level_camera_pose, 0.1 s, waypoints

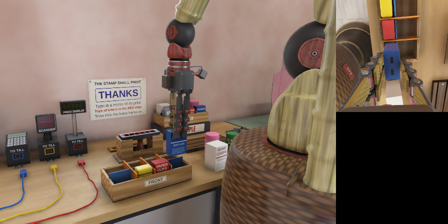R 28 214 705, -2 100 2, -48 -3 88, 29. Camera 1179, 0 22 98, 100 -1 0
R507553426498600502452497588029

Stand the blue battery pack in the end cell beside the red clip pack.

R508557426499600502450498586025
